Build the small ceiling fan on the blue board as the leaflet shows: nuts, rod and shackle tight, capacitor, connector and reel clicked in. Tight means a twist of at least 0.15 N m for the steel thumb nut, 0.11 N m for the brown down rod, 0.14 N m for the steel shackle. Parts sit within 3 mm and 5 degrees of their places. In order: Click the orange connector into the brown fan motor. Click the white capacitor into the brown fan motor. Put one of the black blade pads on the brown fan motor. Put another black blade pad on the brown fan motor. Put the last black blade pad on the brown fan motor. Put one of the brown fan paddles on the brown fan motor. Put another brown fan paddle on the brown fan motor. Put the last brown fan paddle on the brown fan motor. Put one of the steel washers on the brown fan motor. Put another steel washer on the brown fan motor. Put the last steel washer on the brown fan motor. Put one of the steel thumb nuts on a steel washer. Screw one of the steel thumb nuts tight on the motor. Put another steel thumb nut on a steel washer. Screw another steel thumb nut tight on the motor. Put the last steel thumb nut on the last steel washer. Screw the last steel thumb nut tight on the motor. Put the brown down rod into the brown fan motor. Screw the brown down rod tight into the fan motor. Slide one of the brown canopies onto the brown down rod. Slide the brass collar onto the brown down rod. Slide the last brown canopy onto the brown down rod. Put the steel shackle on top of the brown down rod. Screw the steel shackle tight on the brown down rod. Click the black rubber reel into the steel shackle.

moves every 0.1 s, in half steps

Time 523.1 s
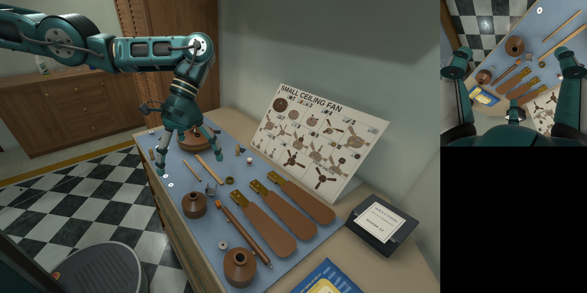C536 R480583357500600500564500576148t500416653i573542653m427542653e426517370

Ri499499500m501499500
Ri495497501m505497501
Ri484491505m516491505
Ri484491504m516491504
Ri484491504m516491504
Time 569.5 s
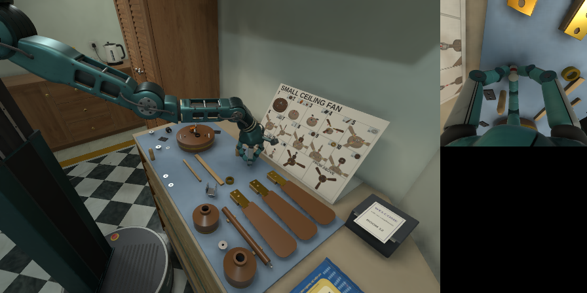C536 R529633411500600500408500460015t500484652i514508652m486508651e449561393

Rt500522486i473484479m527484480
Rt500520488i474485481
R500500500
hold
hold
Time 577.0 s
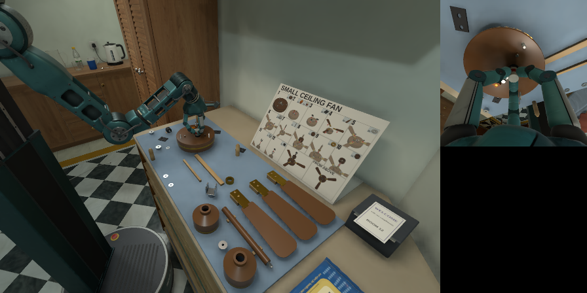C536 R475620447500600500455500411012t500486651i512507650m487508650e415589401

Ri473489481m527487481
Ri473489481m527487481
Ri472489481m527487481
Ri472489481m527487481
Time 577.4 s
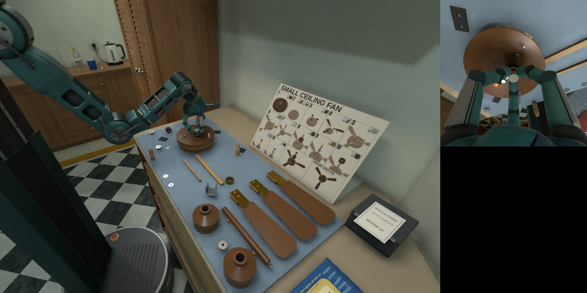C536 R475620447500600500455500411013t500485651i512507651m487508651e415589401

Ri472489481m527487481
Ri472489481m527487481
Rt500514492i479491487m521490487
Rt500505497i492497496m508496496
Rt500499500i501500500m499500500
Rt500499500
Rt500499500i501501500m499501500
Rt500498500i501501500m499501500
Ri502501499m498501499
hold
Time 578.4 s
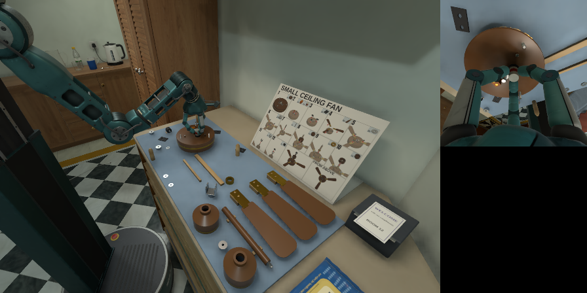C536 R475619447500600500455500411020t500482651i515509651m484509651e415589401

Rt500498500i502501500m499501500
Rt500497500i503502501m498501501
Rt500497501i503502502m498501502
Rt500497501
Rm499501501
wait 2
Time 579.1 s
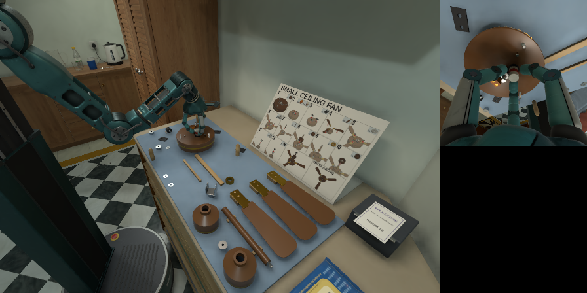C536 R475620447500600500455500411028t500478652i519511652m481511652e415589401

R500494498t500497500i503502500m497502500
R498486498500498500500
R490476497498496500500
R475470493498492500500
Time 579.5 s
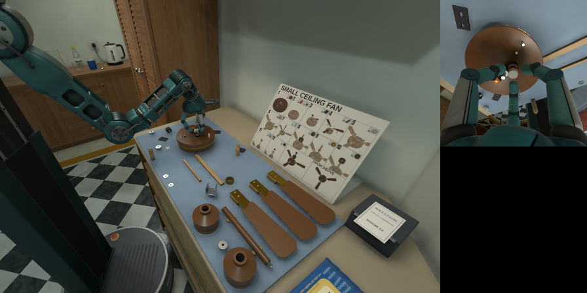C536 R474617446500600500456500410033t500475652i522512652m478513652e415588401

R450472487498486502500
R425482482497480505500
R402500478495476505500
R390518477495472507500
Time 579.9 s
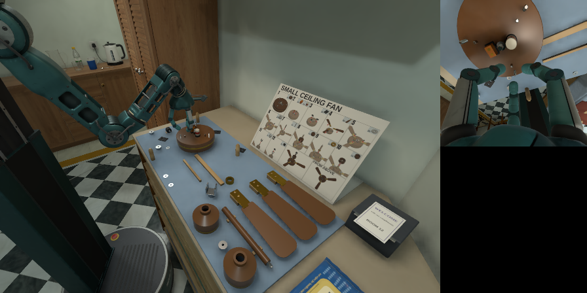C536 R462613444499600498466498406034t500475652i522513652m478513652e408592398

R388538481499466504500
R393552487502464502500
R410556493504466501500
R427554498504468499500
